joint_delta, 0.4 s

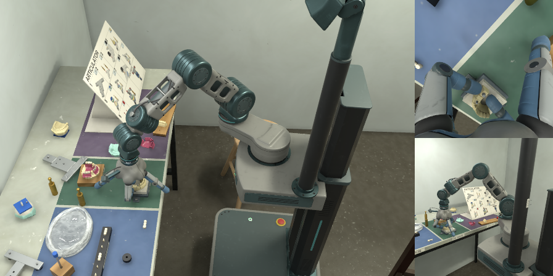R joints 31 -73 35 96 3 47 126, 531 191 17, 5 0 -100, 7 -100 0, 17, tips 0 -18 127, 120 0 142, 0 18 127, -120 0 142. Torso joints 583. Base. Camera 191 1115 1221, 6 -71 -70, -99 -10 2

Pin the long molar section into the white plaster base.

R542454408565532483490501t500500500i504500496m500500501r496500496 B500500500
